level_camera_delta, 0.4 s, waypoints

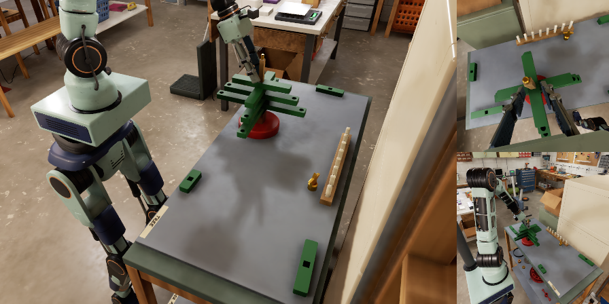R 83 490 970, 44 88 -18, -39 0 -92, 41. Base. Camera 707, -1 64 77, 100 1 0

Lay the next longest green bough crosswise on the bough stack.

R470475525500470500500 B500500500
